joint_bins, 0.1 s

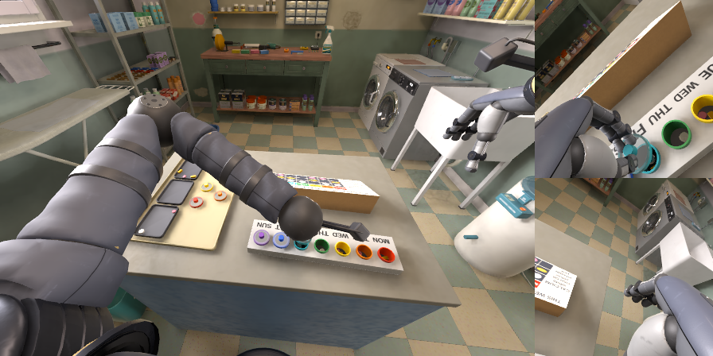R joints 93 45 -57 101 -112 100 -133, 568 -223 339, 0 0 -100, 100 0 0, 96, tips 15 -12 123, 21 106 124, 4 106 125, -13 107 122, -28 104 102. L joints 101 23 -110 127 53 -85 115, 436 35 96, 0 0 -100, -100 -7 0, 8, tips 15 -36 124, 24 -59 125, 7 -58 125, -10 -42 56, -22 -42 51. Torso joints 659. Base. Head 20 42. Camera 129 27 557, 70 25 -67, 34 -94 0

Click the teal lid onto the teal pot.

128 128 128 128 128 128 128 255 128 128 128 128 128 128 128 128 128 128 128 128 128 128 128 127 127 128 127 127 128 128 0 128 128 128 128 128 128 128 128 128 128 128 128 128 128 128 128 128 128 128 128 128
